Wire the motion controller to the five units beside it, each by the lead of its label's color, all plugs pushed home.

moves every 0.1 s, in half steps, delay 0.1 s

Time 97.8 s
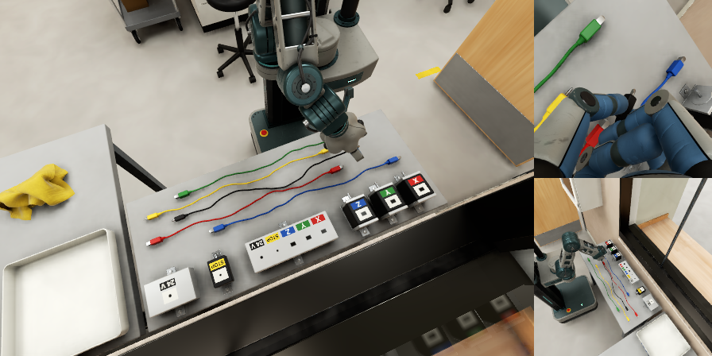C567 R554656338544589513539494408006t500494656i483500622m500520659r522500594e505548373

R454450440465498557500
R445462429471498551500
R438472421474498547500
R430482416476500544500
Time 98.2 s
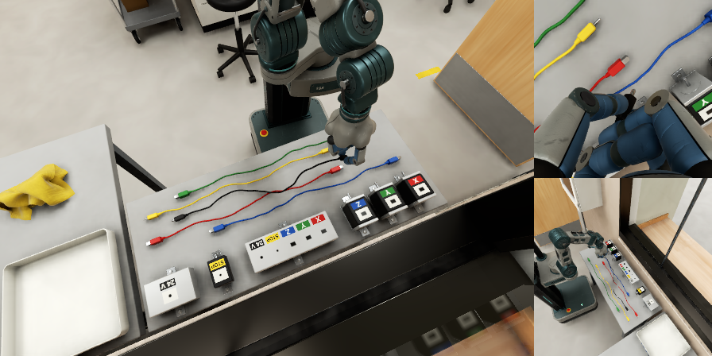C567 R543646325506599490544489411006t500494656i483500622m500520659r522500594e509543384

R428486414478500544500
R428488412478498542500
R426488413478498542500
R424490413478498540500
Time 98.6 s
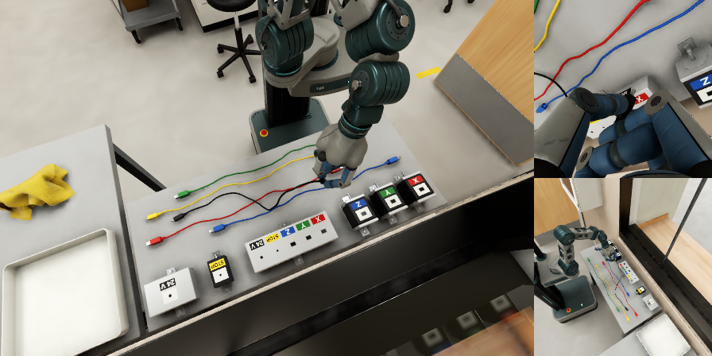C567 R528643307478594475548488413006t500494656i483500622m500520659r522500594e516545377

R426494413479498538500e537528440
R428502418483500534500
R429508424486500527500
R433516428490500519500
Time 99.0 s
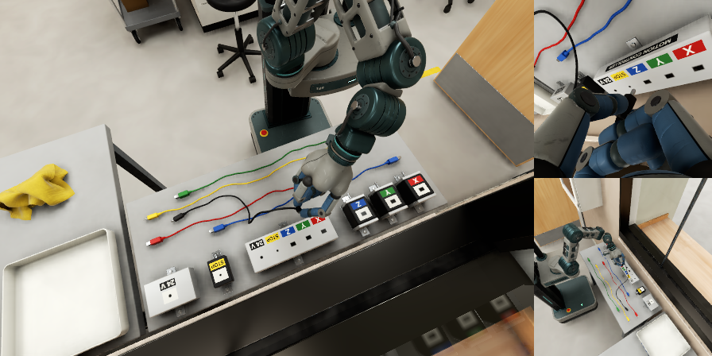C567 R512641289455581463551490415006t500494656i483500622m500520659r522500594e523549366

R435524432491500515500
R438530437495498511500
R444532441497498506500
R453534448496500504500
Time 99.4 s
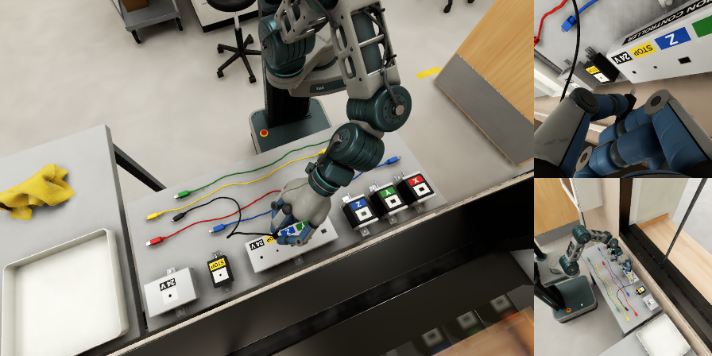C567 R497646273447574459553491416006t500494656i483500622m500520659r522500594e523557352

R464534459496500504500
R479534472
R488530483498498502500
R495522490
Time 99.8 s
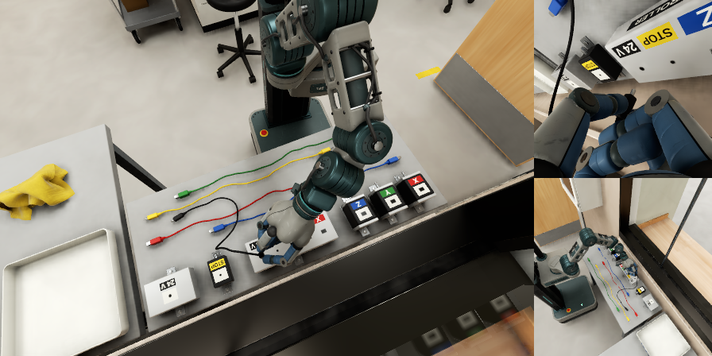C567 R491652265445572458553491415006t500494656i483500622m500520659r522500594e523562346

R499512494
R502506498
hold
hold
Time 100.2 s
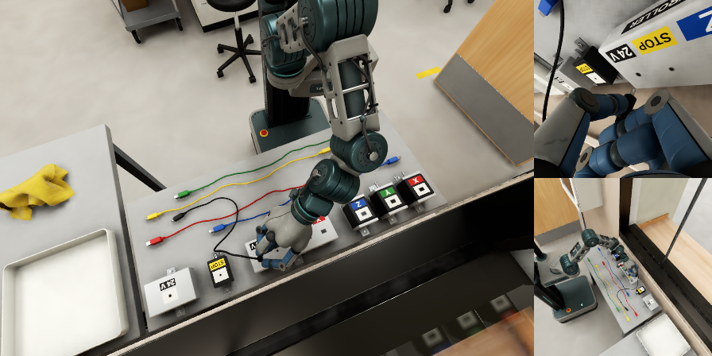C567 R491655264445572457553491416006t500494656i483500622m500520659r522500594e523564343

hold
R498506504
R499514508498502500500
R501516508
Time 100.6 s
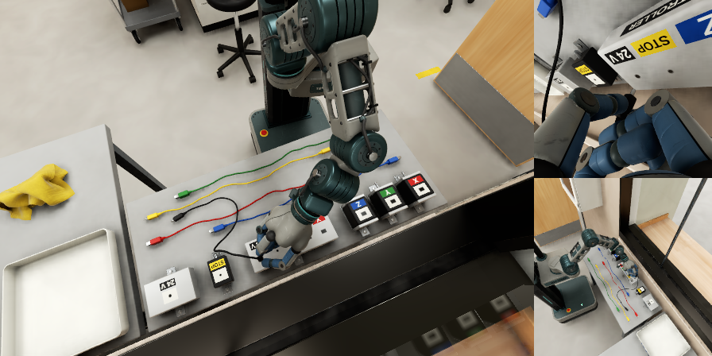C567 R490656265445572457553491416006t500494656i483500622m500520659r522500594e523564343

R501514508
R501510506
R500506502
R500506500
